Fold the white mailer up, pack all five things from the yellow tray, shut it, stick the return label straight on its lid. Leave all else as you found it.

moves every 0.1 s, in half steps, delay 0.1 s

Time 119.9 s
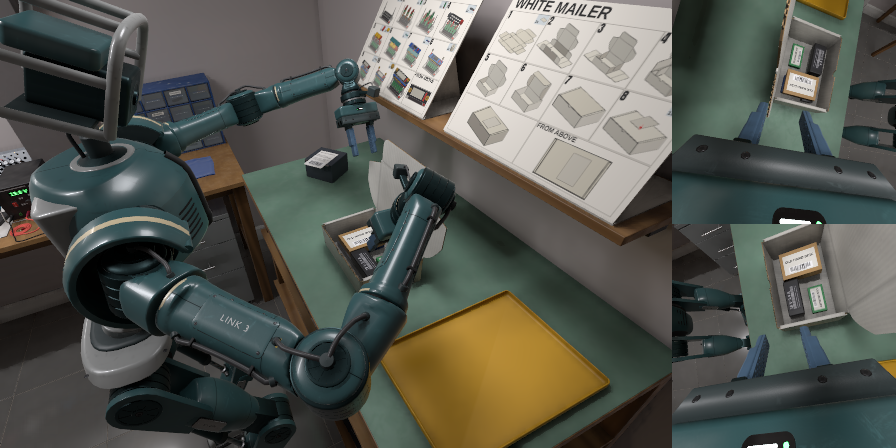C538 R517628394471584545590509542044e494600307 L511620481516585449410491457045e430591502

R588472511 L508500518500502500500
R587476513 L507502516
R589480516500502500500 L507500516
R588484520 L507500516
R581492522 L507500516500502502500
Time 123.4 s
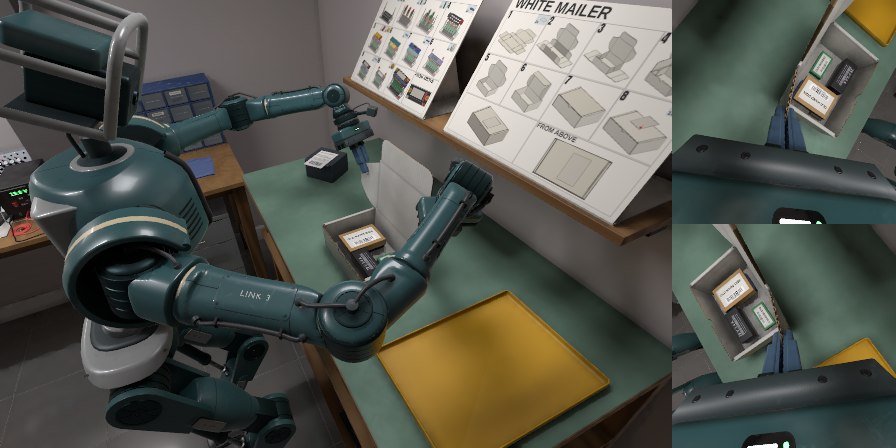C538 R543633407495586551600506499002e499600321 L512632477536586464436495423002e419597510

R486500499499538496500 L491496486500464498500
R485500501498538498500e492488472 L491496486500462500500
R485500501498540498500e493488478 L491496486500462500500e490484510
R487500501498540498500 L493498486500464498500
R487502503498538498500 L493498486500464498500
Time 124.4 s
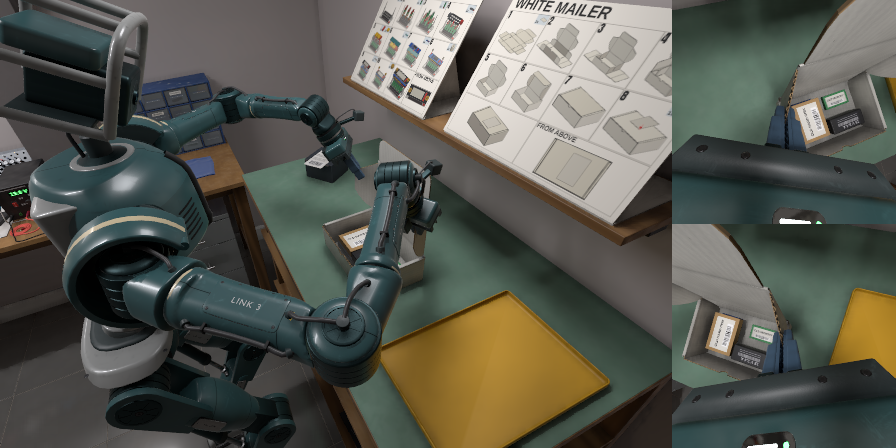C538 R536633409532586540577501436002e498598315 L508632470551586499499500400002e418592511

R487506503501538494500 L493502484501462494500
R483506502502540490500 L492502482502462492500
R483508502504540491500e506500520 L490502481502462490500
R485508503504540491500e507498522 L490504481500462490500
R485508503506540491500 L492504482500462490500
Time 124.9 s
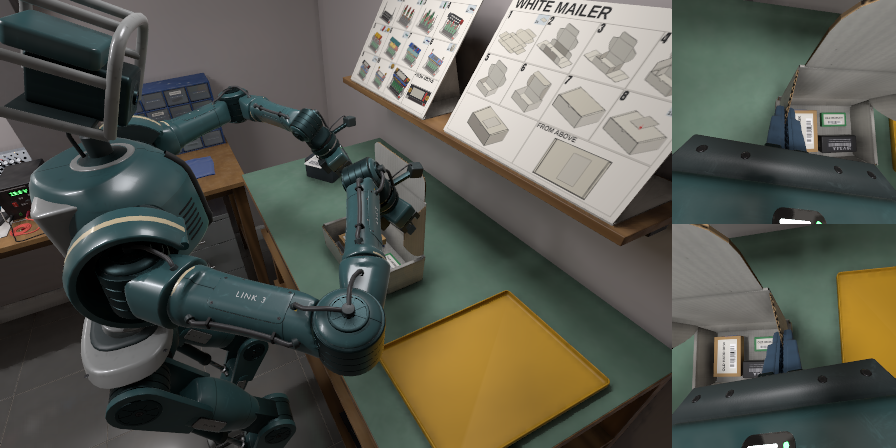C538 R531634411552580529548500412002e499598320 L506633465556580522536501407002e423591507

R485510501507538489500 L491506484501466488500
R481516492508526481500 L483512486504478480500
R477522485510512472500 L474516486509490471500
R474526480512504466500 L468520487511498468500
R476530478514504466500 L470522487512498466500
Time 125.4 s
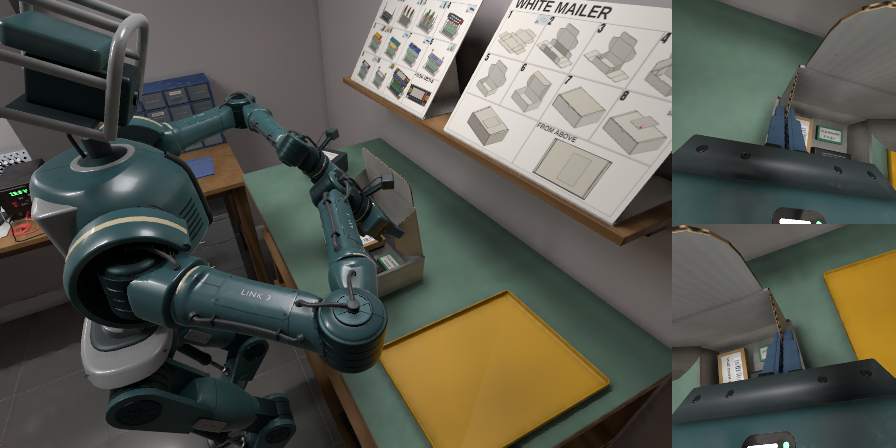C538 R525637410569566529537502407002e499603320 L502637462567565535547499412002e426595505

R478532481514504466500 L472524488512498466500e498526502
R480534481514506464500 L472526488512498466500e503528495
R482536482512506466500 L474526490512500466500
R485536484512504466500 L477528491511500468500
R487536485511504468500 L483528494511500468500
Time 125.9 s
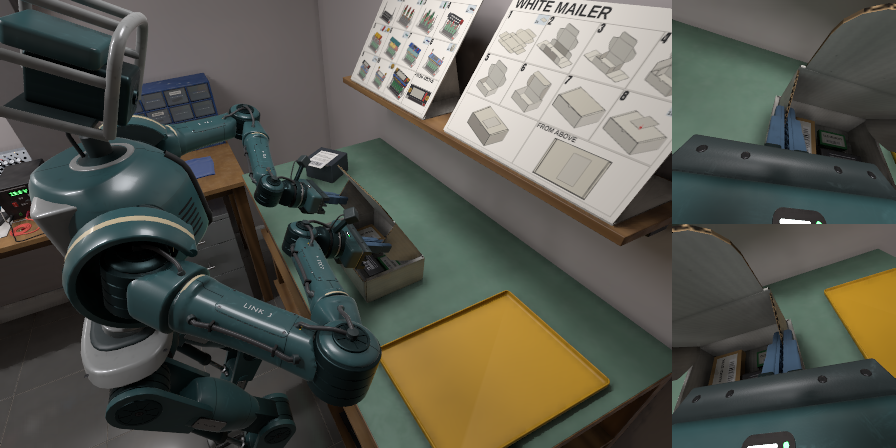C538 R519644407585537537538505408002e495614316 L496644459583537542546497411002e427604504

R491534486511504470500 L485526495509500471500
R494524488506506481500e494526507 L491516496504500482500
Le503504497
L498500502496500499500
L498498502
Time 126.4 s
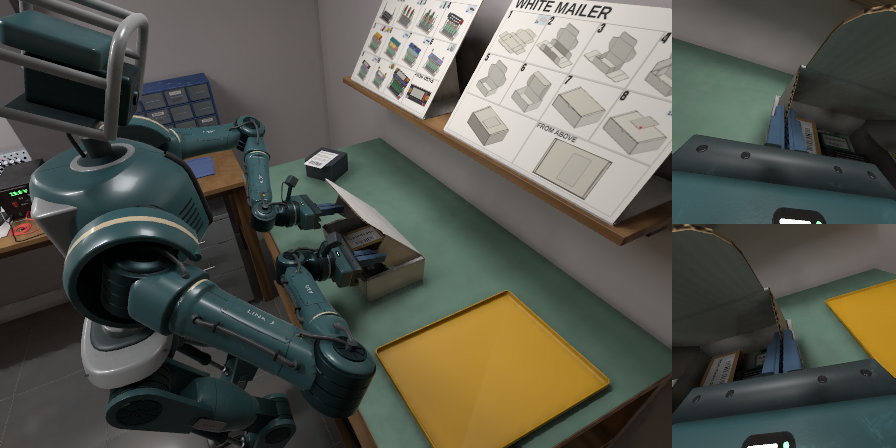C538 R517647406589523539538505408002e494619316 L494647458587522544546496411002e428610501

hold
L498498502498500500514
hold
hold
hold
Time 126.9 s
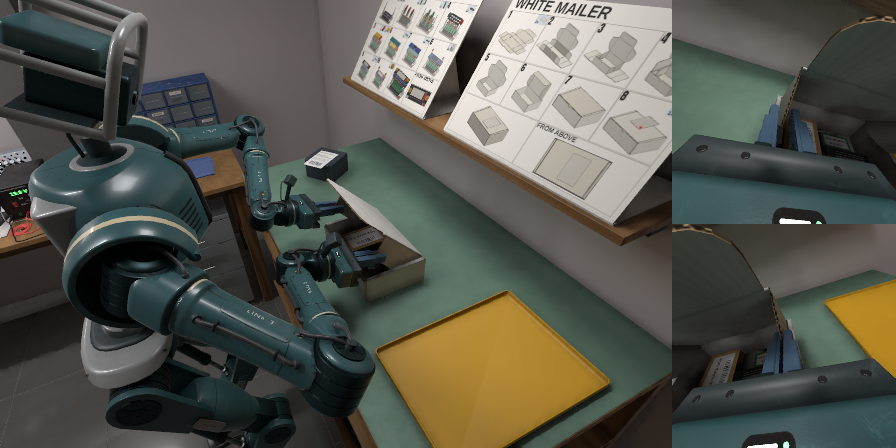C538 R517648406590522538538505407002e494619317 L494647458587522544546496411016e427610502

L496500499
L475492494500498502500
L452482495499496506493
L447476525499502512500e466472533
L459472556500506518495e435444563
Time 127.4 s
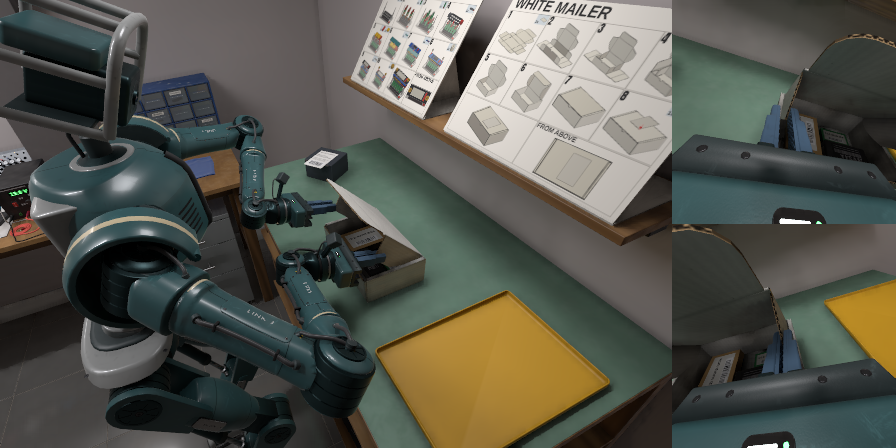C538 R517648406590522538538505408002e494619317 L485643461586528543546498411005e424608505

L481466557496506526500e432436558
R503504497500502502500 L503462533489504532500e451440536
L515458516486502536500e473440519
Re500500500 L516458510484500535495e483442511
R506504499 L515458505484500533500
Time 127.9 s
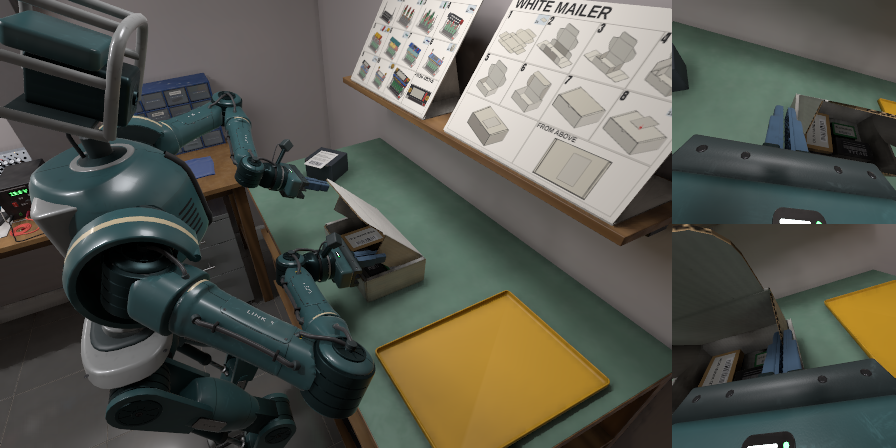C538 R517648406590522538538505408002e494619316 L485634468576553538544500410000e412592514

R510504502500500502500 L514458501484500533500
R513506505500498502500 L512456494484500535500
R515506507 L509456486484500535500
R511506507500498502500 L505456477484500535500
L502456472484500535500
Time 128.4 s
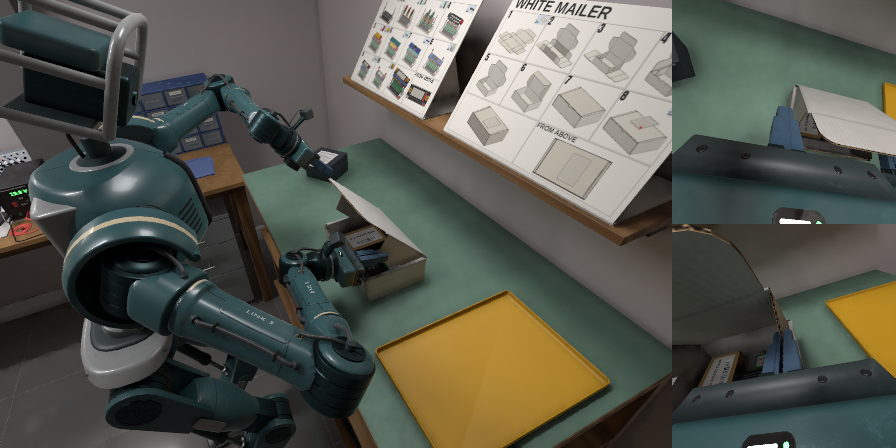C538 R518648407589522539539505408002e494619316 L487622465556578528544500410000e415581512

L502454466484500535500
L503458460484500535500
L513470443484500533500e551470454
L525484426485500531500
L533498415488500528500
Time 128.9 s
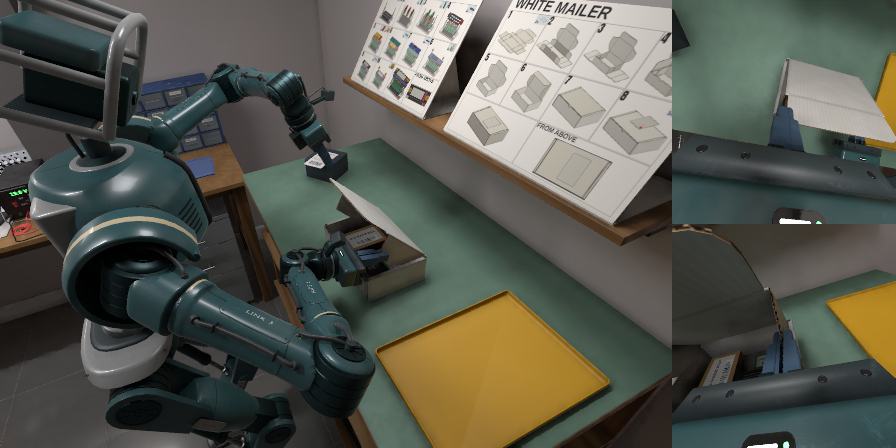C538 R518648407589522539539505408002e494619316 L490613452530594515544500410000e427574501

L536510414489500522500
L531524427492500517500
L522536446493500513500
L505542468
L487544483
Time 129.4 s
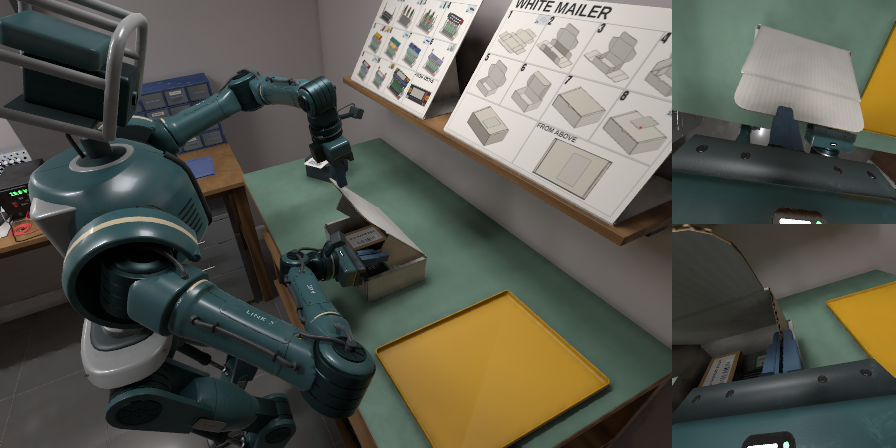C538 R519648407589522539539505408002e494619316 L496619435515599508544500410000e440577487

L480544489e498514508
L480548489e498516508
L485552493e498520510
L491554494
L500550500
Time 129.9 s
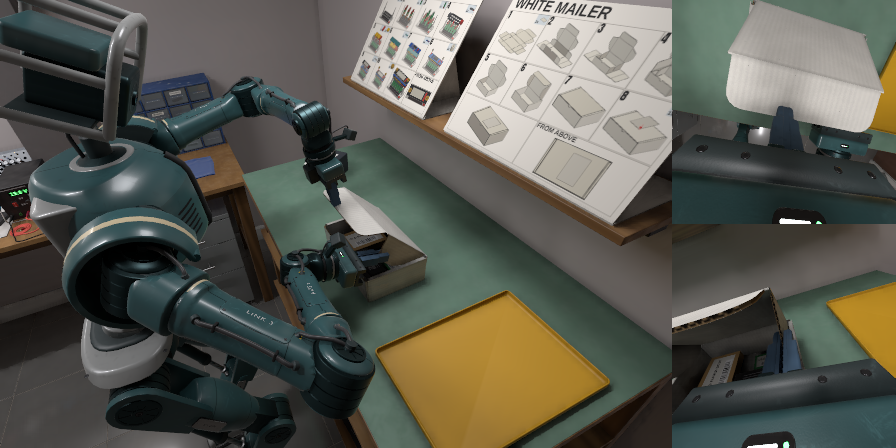C538 R519648407590521539539505408002e494619316 L491631433516598508544500410000e440581489

L506544501
L509536504
R502504502498500502514 L511530505
L509520504
R502502502
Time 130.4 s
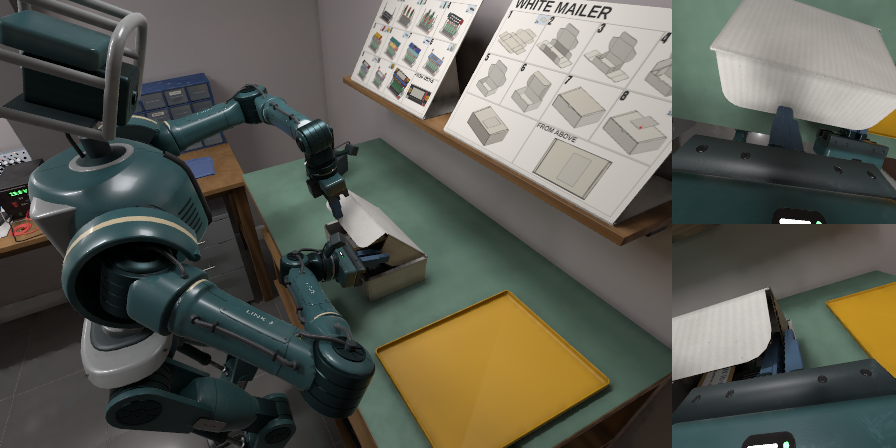C538 R519648407590522539539504408014e494619317 L493638433515598508544500410000e440585489

L505504503500500500500
R498500500500498502500
R472494486
R452484469498498502494 L503502503
R472478441492496506500e485468439
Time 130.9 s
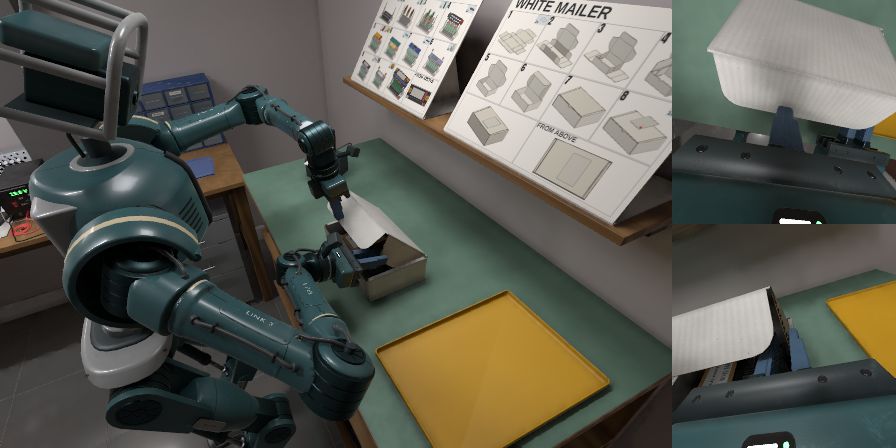C538 R513647404589523540540504408011e493619314 L493638433515599508544500410000e440585489

R515476425489492512497e472434404
R536476440489490522500 L505504503
R533476471493488531500 L505506503
R528476494498488536500 L507510506
R526478504499488539500 L507510506
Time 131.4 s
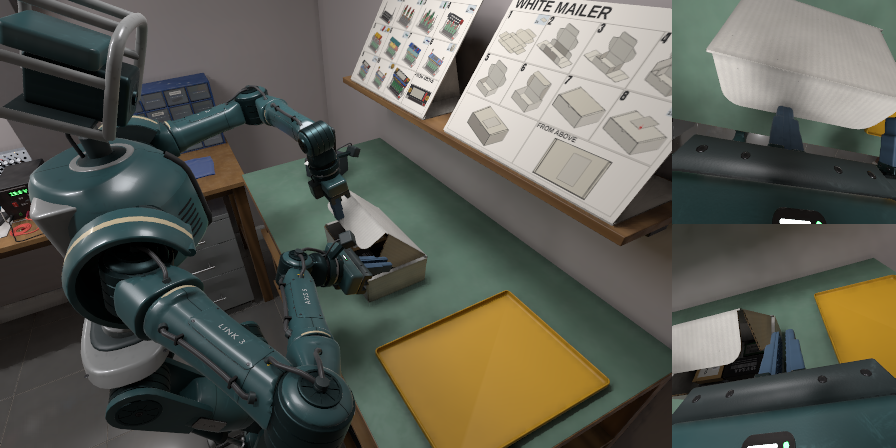C538 R520640393576547546548508413007e486603295 L493639433515599508544500410000e440586489

R523478509499488539500 L507508506
R522478511501488539503 L507508506
R520480511501490539503
R521478509501490539490
R520478511499488539500
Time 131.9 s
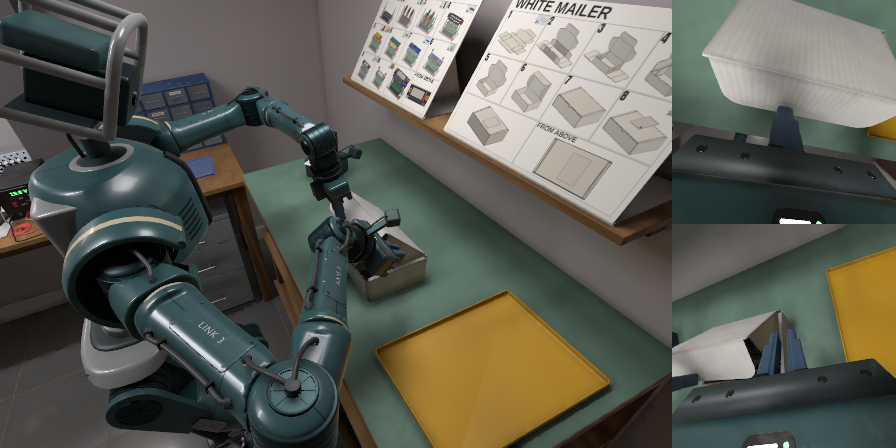C538 R525634395550569552551525418000e485594292 L494639434515599508544500410000e440586489

R520476511499488539500
R517478514499488539500
R514478518499488539500e520478529
R508482530498488538500
R498486545494490538500 L503502503
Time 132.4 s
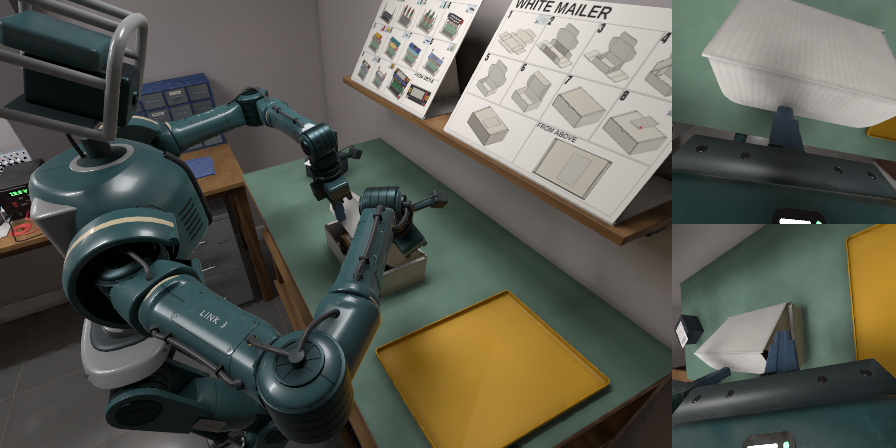C538 R529629399522581554549539422000e490589299 L494639434515599508544500410000e440587489

R487494569491490539500
R479500583488490536500
R477514583489492532500
R480528569490494526500
R489548541494496517500e515516553
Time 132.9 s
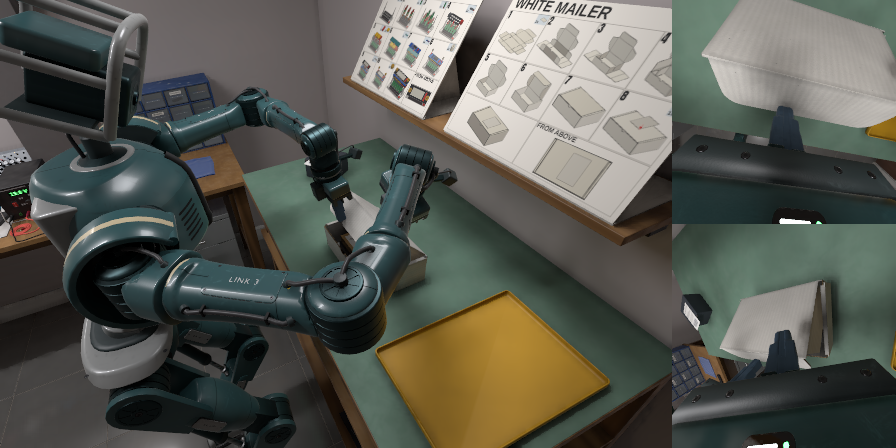C538 R524631418492588547542546421000e500588323 L494640434515599508544500410000e441587489

R495560513e505518515 L503504503
R497550497 L502514502
R493532494 L500528502
R489522495 L500536502
R487522493 L500540502
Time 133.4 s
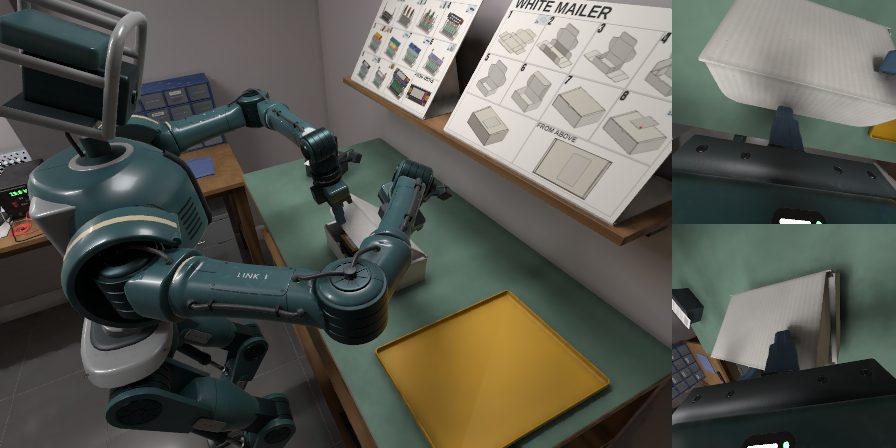C538 R522641419489588546541546421000e501592324 L494645434515599508544500410000e441589489

R487524493 L502540502
R487526493 L502542502
R489524493 L502538502
R491524494 L502534502
R493522496 L498530502
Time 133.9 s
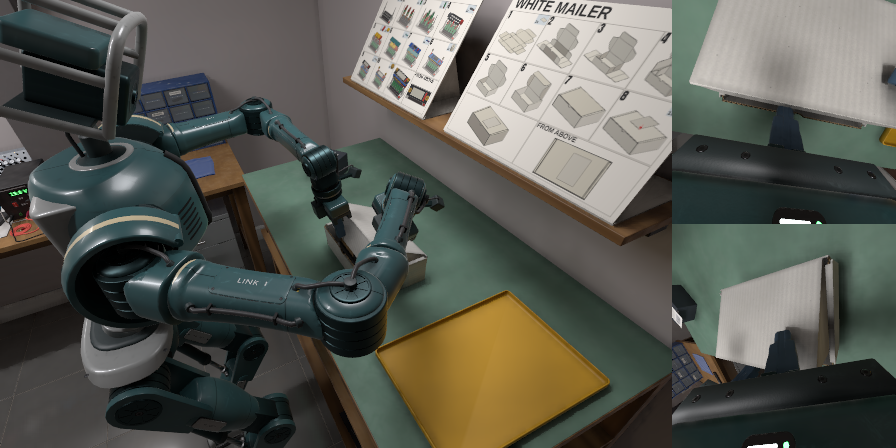C538 R519646418489588546541546422000e500594322 L493653433515599508544500410000e441594489

R495520497 L494528499e500506500
R497514497
L502506502
R502504498498500500500
hold
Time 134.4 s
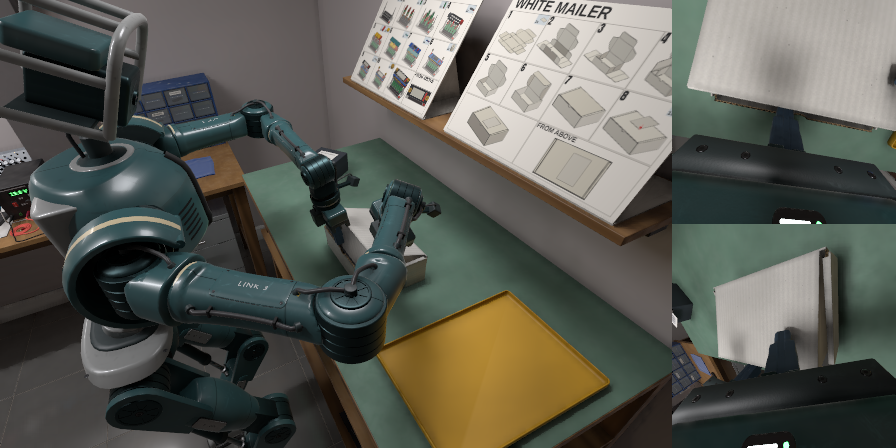C538 R518649417489588546541546421000e500595321 L492657433515599508544500410000e441595489

R502502500
R500504500
R501512496 L503498505
R497522493 L500496502
R497528493 L485490495
R497528495 L472490488
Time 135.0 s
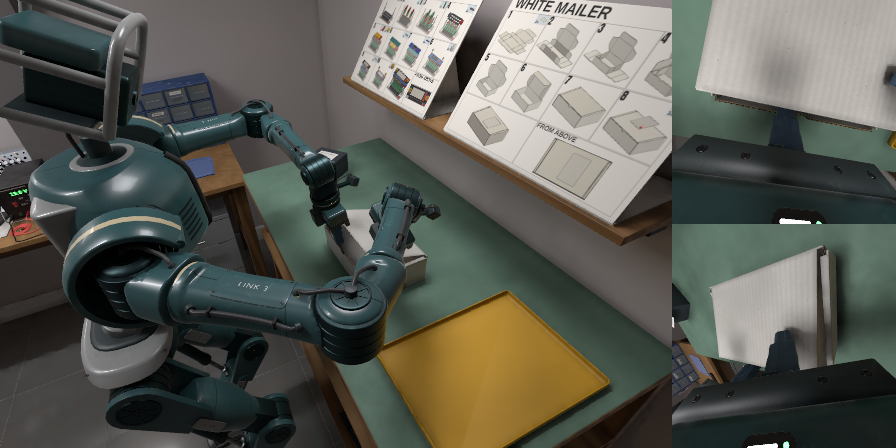C538 R517651417489588546541546421000e500597321 L491657432515599508544500410000e441594489

R497530497 L470504487
R498532498e500504500 L480522489
R500532498 L489536493
R500526498 L495538497
R500516498 L498526500
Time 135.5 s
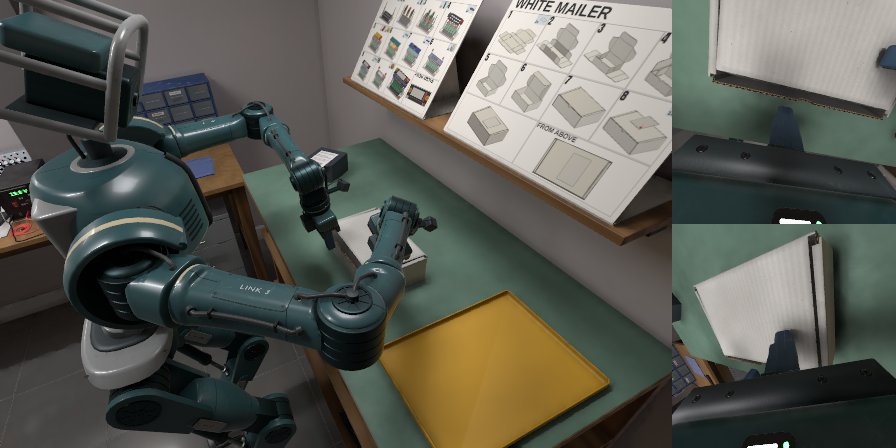C538 R516658416489588546541546421000e499599320 L486661430516598508544500410000e440598489

R502504498
R507482504
R518462512499502496500
R541466538500504490500
R563486559501504486500
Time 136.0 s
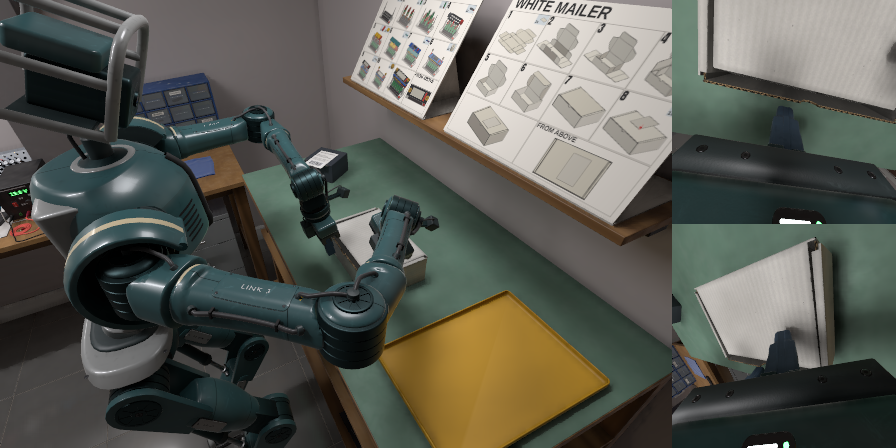C538 R519655418491589546541545421000e500597324 L486663430516598508544501410000e440598489

R574500570500504484500
R577504569500504482500e510498584
R570512563502504482500e506502581
R558522554502504484500
R534540532
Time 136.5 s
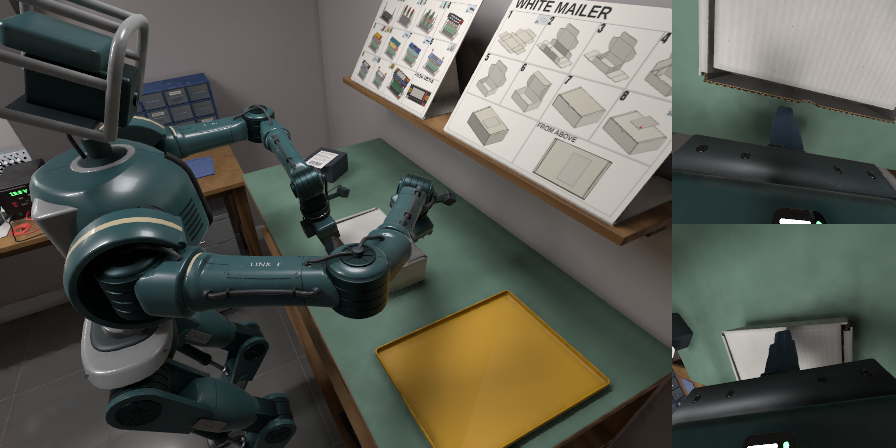C538 R538657436506589546545539419000e502598344 L486663430516598508544501410000e440598489

R512550511 L502500500
R493538494 L511500505
R480514489 L523500509
R476500488 L524500512
R476500490 L520500511
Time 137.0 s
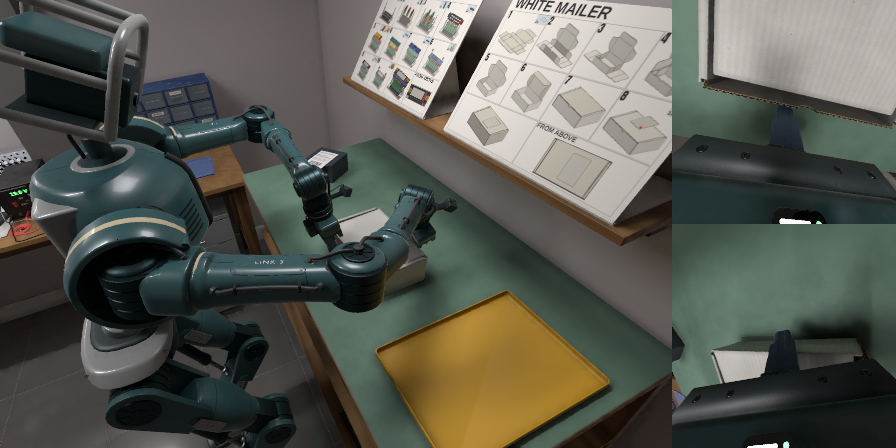C538 R538664436508588546545538419000e502601343 L489663431515599508544501410000e441599489

R483502494 L516500510
L511500507500500498500
hold
hold
R506484508 L489486504e493486511
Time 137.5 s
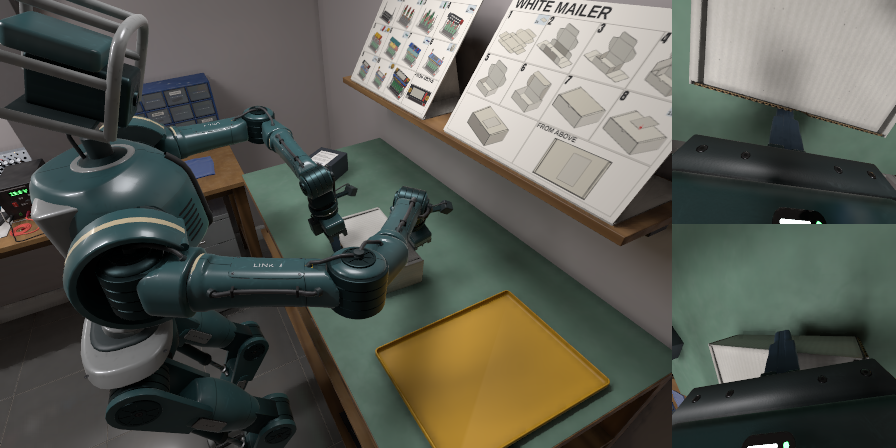C538 R536663435509588547545538419000e502601342 L490663432514599507543501410000e441599489

R515466514498498502514 L468474507503502497500e487478520
R506438512494500501507 L449464519508508500500e484466525
R479430501485500503510 L445456537516514502500
R459434499476500505500e498442526 L447452552522520501500
R449450501466500507510 L451454563526522502514
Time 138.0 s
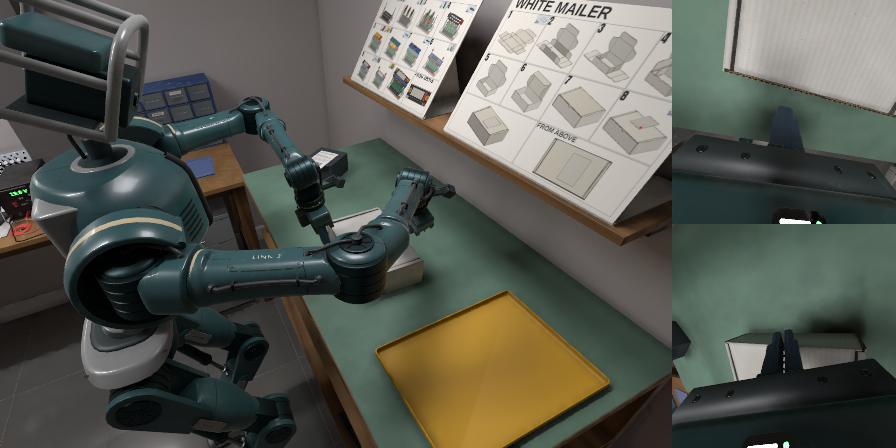C538 R534650437506592537544531416010e502592347 L479654438516597516535509407000e436590496

R444462502461500508500 L461466573528524504508
R444464502461500508508 L468478579528524504512
R445462500461500508500 L475482583528526504500
R447462500463500508500 L477482585528526502505
R467474501476500505500 L478482589528524502500
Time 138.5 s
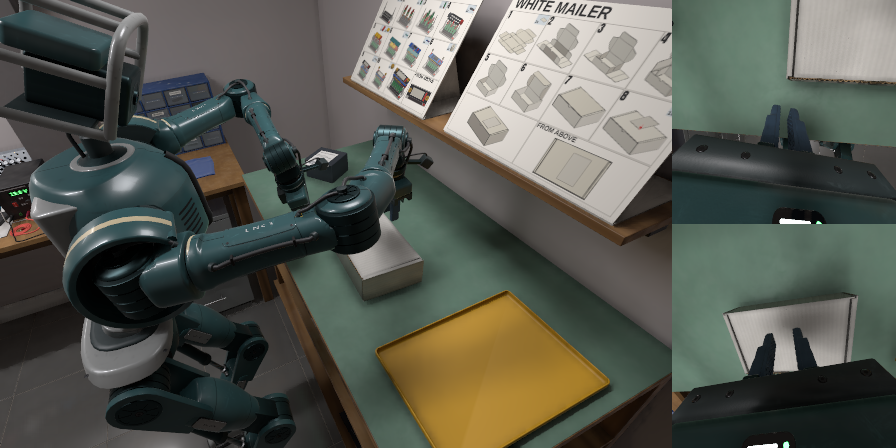C538 R521641437501600507543506410025e498582362 L471647456518593533515531406016e426583504

R488490499 L479484592530524503504
L486486597528524502500e441482536
L489490604528524504503e432482538
L492492609526522504500e426492539
L498494610524522501503e422502536
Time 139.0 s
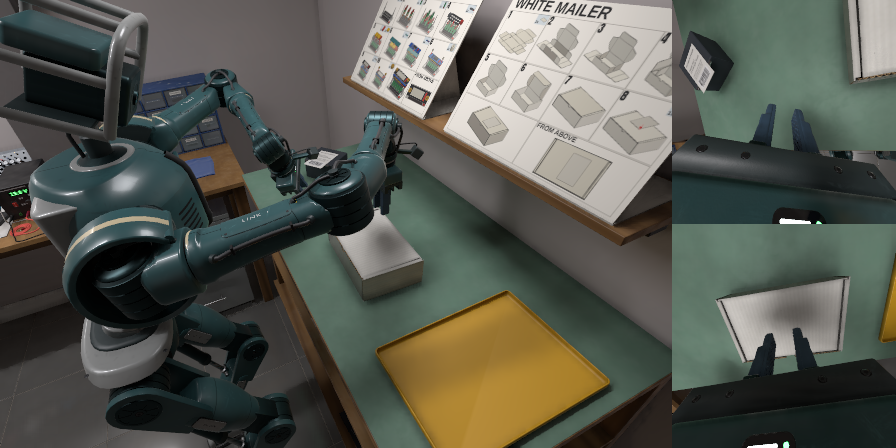C538 R518638437500600500543500410025e498581364 L466644482525583550494553415024e409579514

L502498611522520501500e424502530
L502500611522520501503
L502500611522518501500
L502498611522518503500
L504498610522518503500
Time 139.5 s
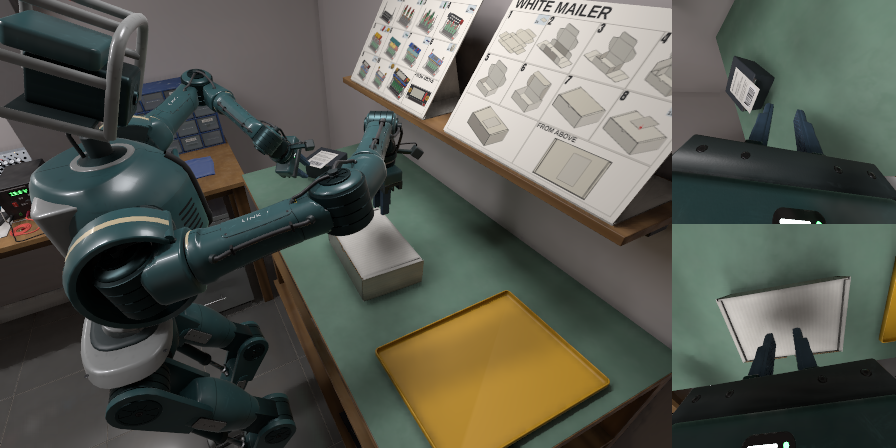C538 R518638437500600500543500410025e498581364 L466644511533573560479568430030e389581521

L504498610522518501505
L502498609520520500500
L502498603520518502500
L502500566514512501500
hold
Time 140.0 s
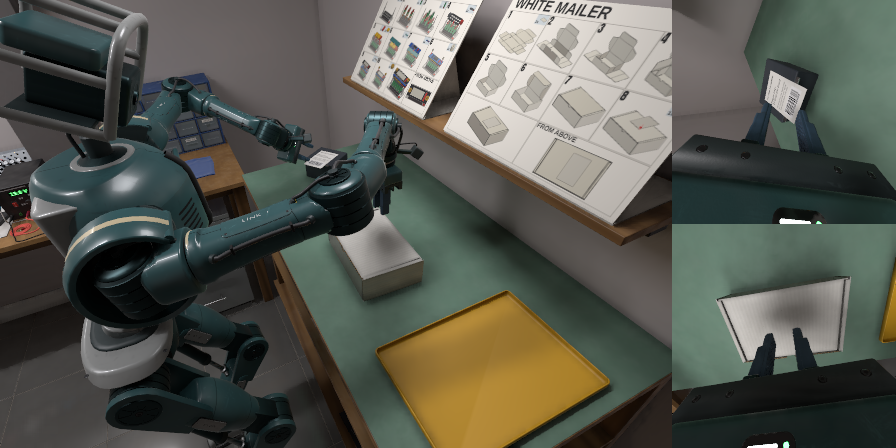C538 R518638437500600500543500410025e498581364 L466643539542562566467579448035e375586522

hold
hold
hold
L500500500
L497510495507498495500
L490528488519498488500e508532502
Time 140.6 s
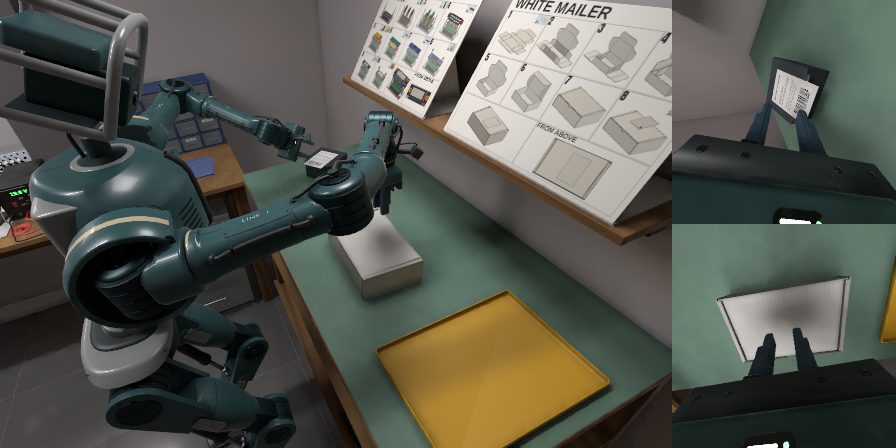C538 R518638437500600500543500410025e498581364 L466643539542561567467579449035e375586522

L486542480529498482500e514544503
Re500498500 L484546480532498478500e522546501
L491542486532498476503e535544498
L500540500532498476500e533550497
L509532514529500482495e530548494
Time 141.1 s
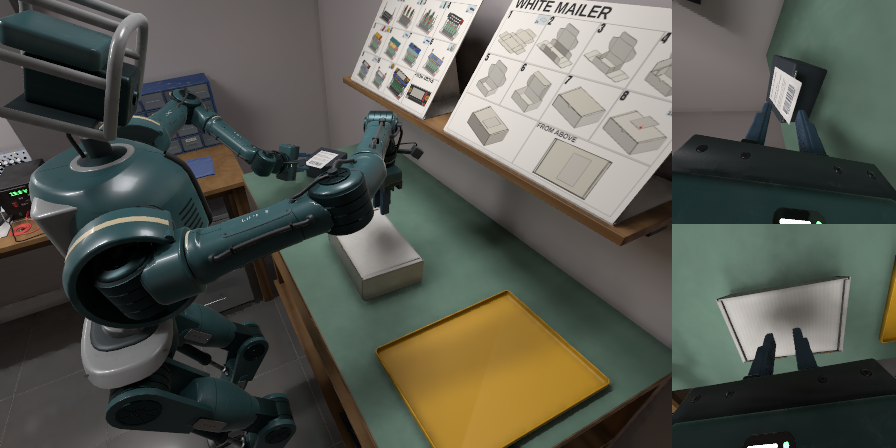C538 R518638437500600500543500410025e498581364 L463654536549533581483594471038e381598522

L515524524522500486500
L520512531514500491496
L522506532507500495500
L515502524505500497500
L508500512
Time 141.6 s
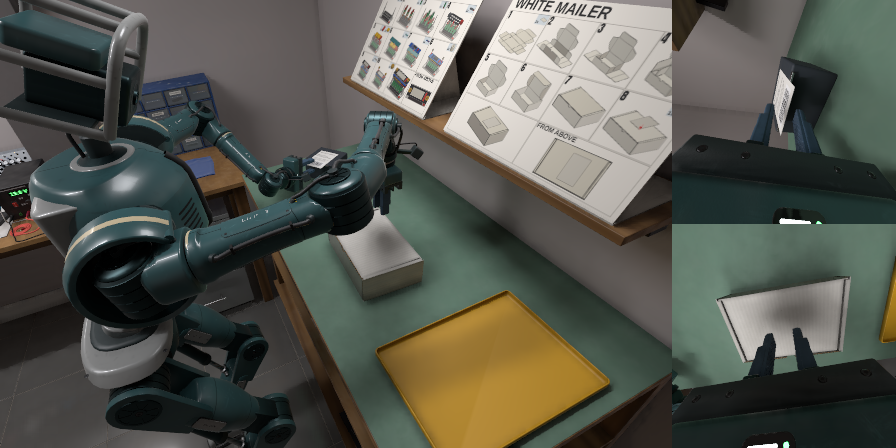C538 R518638437500600500543500410025e498581364 L468658542551516584492599486028e386603521

hold
hold
L500500500500500502472
hold
hold
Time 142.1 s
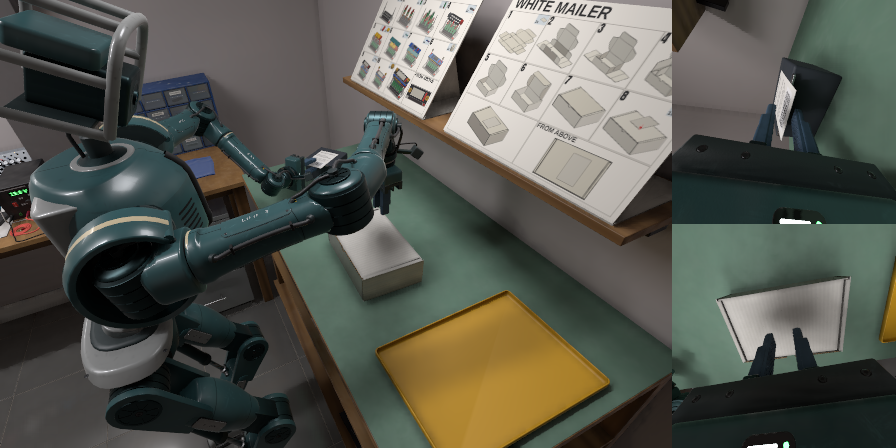C538 R518638437500600500543500410025e498581364 L468658543551516584491599487015e386603521

hold
hold
L498504500498500500500
L498502500
L497492497
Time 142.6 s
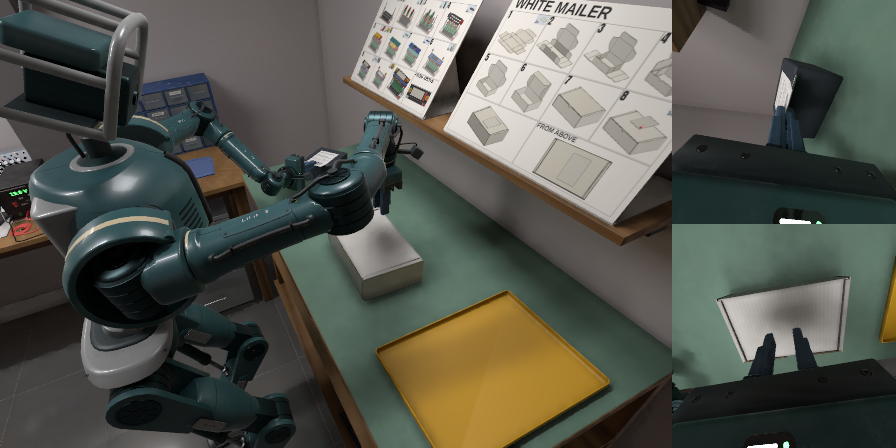C538 R518638437500600500543500410025e498581364 L468658543551515585492599487000e386603521

L495478495
L494464490
L496454491
L496450491
L495452493
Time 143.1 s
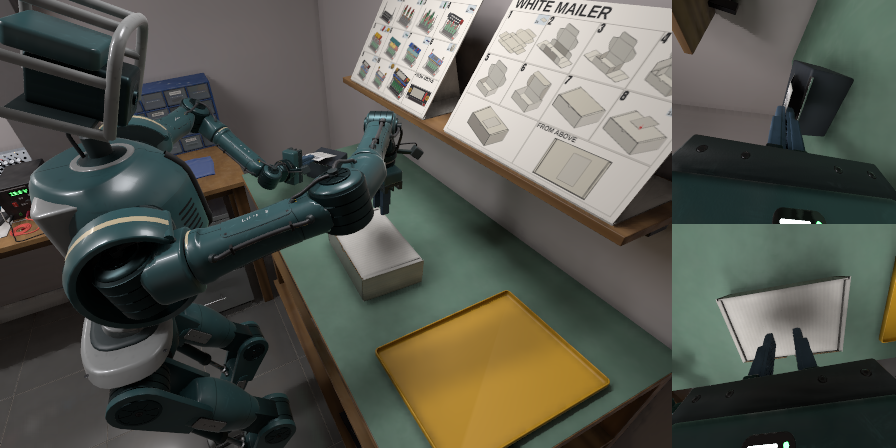C538 R518638437500600500543500410025e498581364 L467649541551516584492599486000e382600522

L497468495
hold
hold
hold
L516500456502508498500e525498499
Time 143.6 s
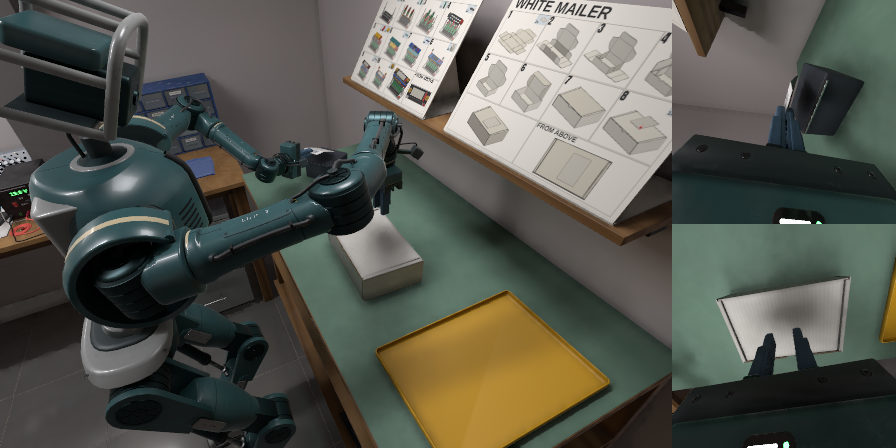C538 R518638437500600500543500410025e498581364 L467645540551516584492599486000e380599522

L530498412502516498500e546502496
L538498387502520498500e557512492
L537498389500518498500e564514488
L537500389500518498500e569516485
L537498389501518496500e572516481
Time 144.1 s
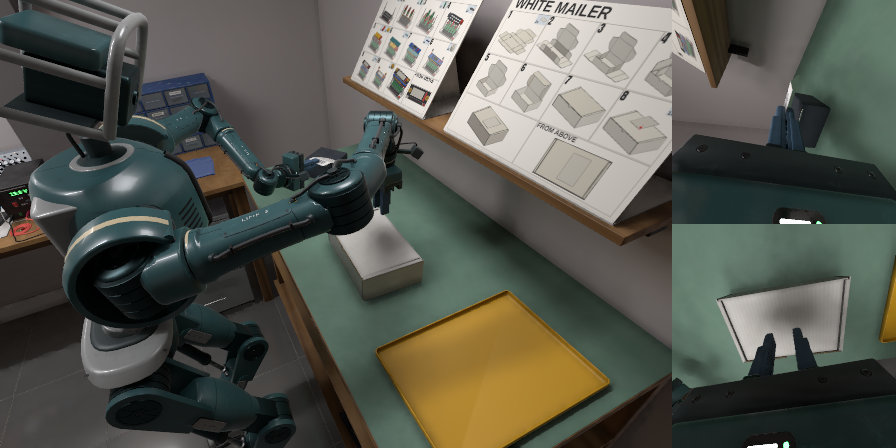C538 R518638437500600500543500410025e498581364 L477644512565514575491599489000e395601520

L537500389503520497500e571520477
L537498389502520498500e574518470
L537500389500520498500e576520462
L535502389500520498500e573522459
L535502389502520498500e570526454
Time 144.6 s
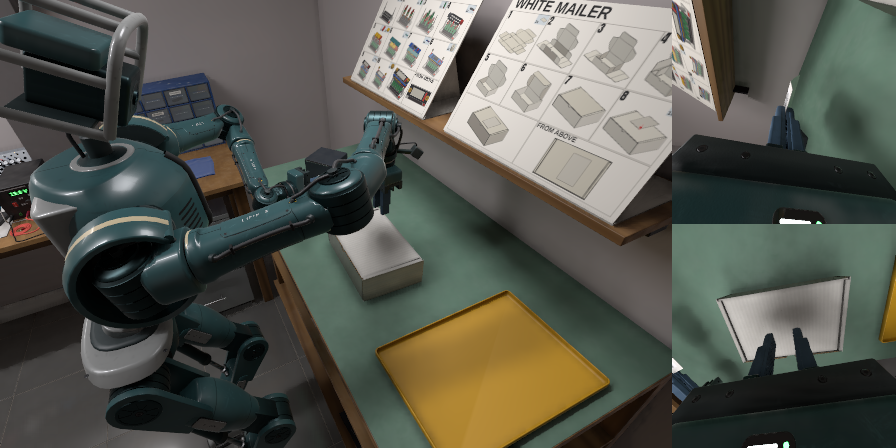C538 R518638437500600500543500410025e498581364 L486644486576511563492599492000e414607512

L535502389502520498500e569522450
L537504389501522496500e566520445
L538506387501522496500e562518444
L535506389502522498500e557520439
L533504389502522498500e553516438
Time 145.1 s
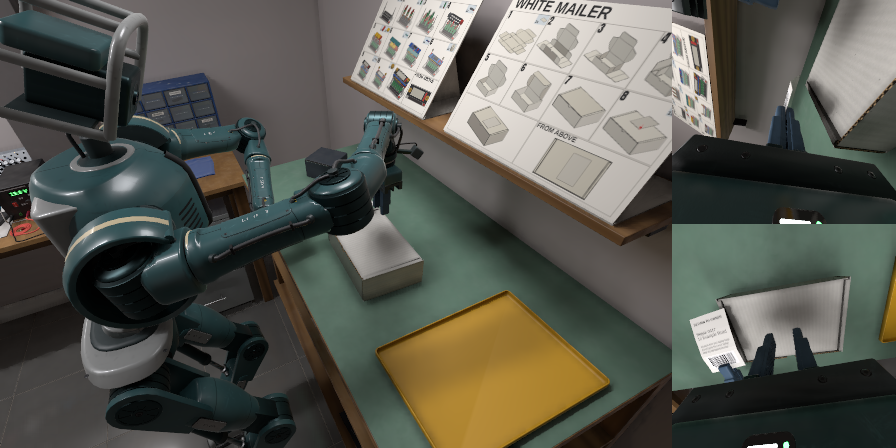C538 R518638437500600500543500410025e498581364 L496645457587508548493600496000e431612497

L531504396500520498500e547514439
L529506406500516498500e540514439
L525508424500510500500
L519508441
L511516468500502500500
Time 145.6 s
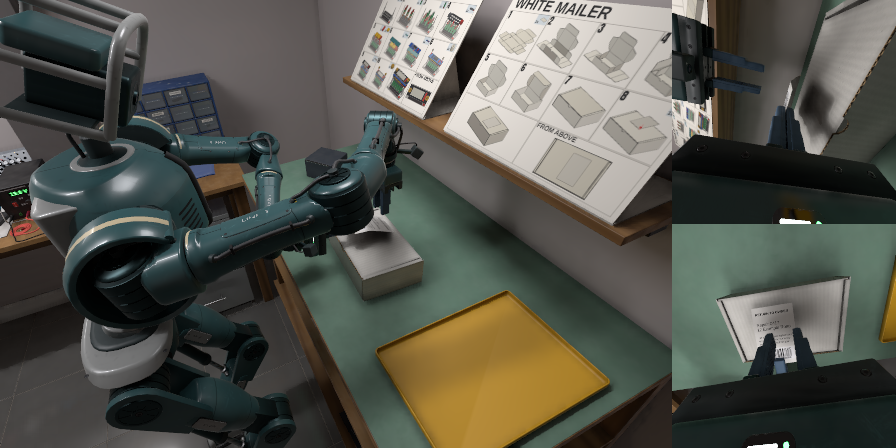C538 R518638437500600500543500410025e498581364 L503647435592507538493600497000e441616482

R500506500 L503526488500502502500
R503538503500504500500 L498528500495500511500
R510570502498508500500 L494526499490500524500
R512588503498510500500e500540510 L495524497489502530500
R512584503500510500500e499538512 L494520499489502530500
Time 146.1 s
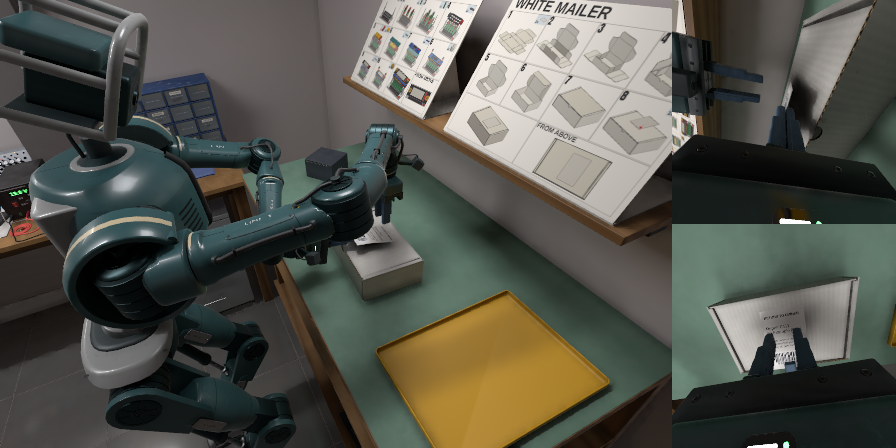C538 R519650437500600499539500408025e498587366 L503654433590522537479598492000e440619482

R506568501500508500500e499534506 L496512499492500519500
R502546500e499524504
R500522500e500510502
R502508500
hold
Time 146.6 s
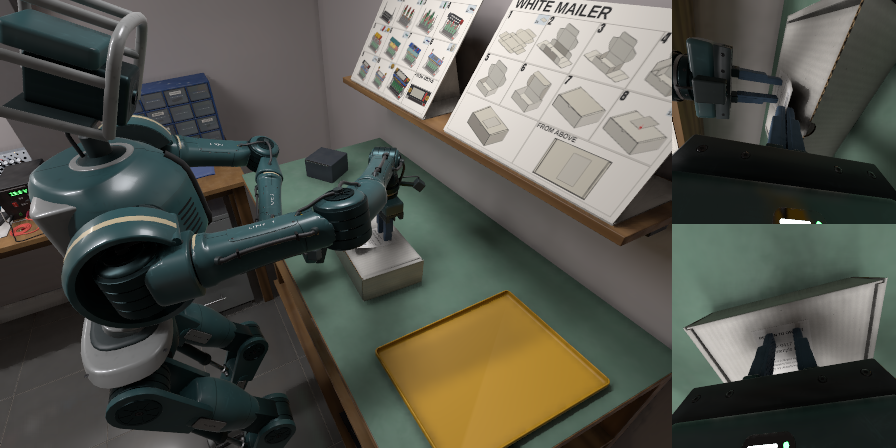C538 R520660437500600499536499407025e498591367 L503655433588531536472595488000e439618483

hold
R502510500 L498500500500500500514
R502512500 L494498499500500500509
L475490492
L455482490500500502509e502496502
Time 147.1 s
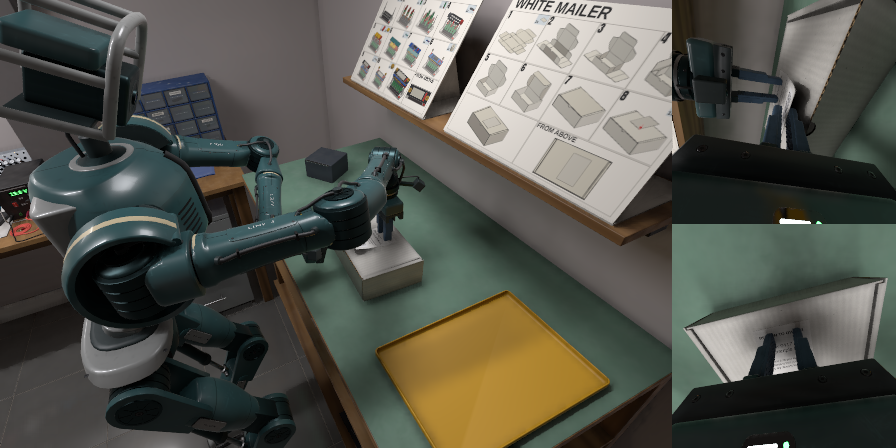C538 R520660437500600500536499407025e498591367 L499654431588531536471595488008e439619483

L454476522499500506500e487484532
L465472564496500509519e467466564
L474472590495500511500
R498508500 L480472598495500513508
R495494497 L485474601495500515500
